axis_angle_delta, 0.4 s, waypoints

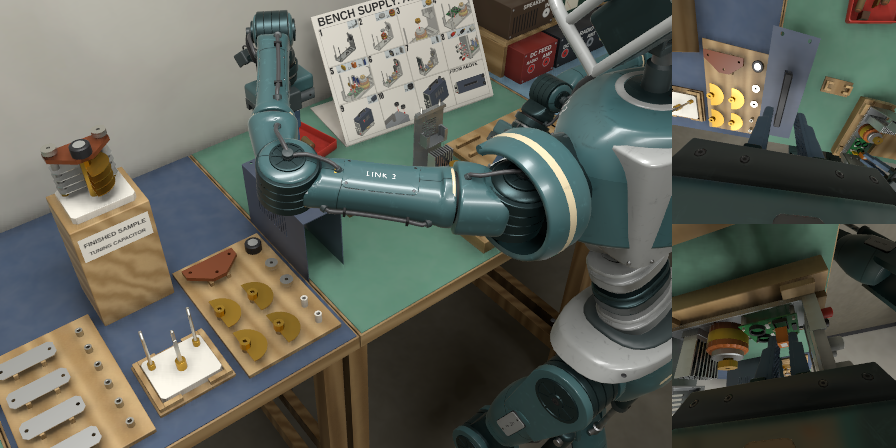R 316 -18 75, 0 62 -79, -100 0 0, 14. L 502 330 242, 0 0 -100, 0 -100 0, 30. Base. Camera -458 839 1001, 63 -40 -67, -57 -82 -4

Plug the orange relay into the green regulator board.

right position: 0.2 -0.1 -0.2; rotation: 0.15 -0.14 0.98 0.5; gripper: 0.0
left position: 0.0 0.0 0.0; rotation: -0.10 0.10 -0.99 0.2
base: 0.0 0.0 0.0
